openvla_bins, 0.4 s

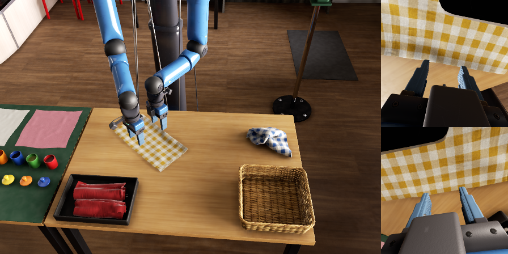R -240 49 1478, 4 69 72, 70 50 -51, 55. L -145 -18 1540, 4 70 71, -69 -50 52, 57. Base. Camera 1156, -3 -70 -72

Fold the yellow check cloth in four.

128 133 133 128 128 128 150 128 133 134 128 128 127 154 128 128 128
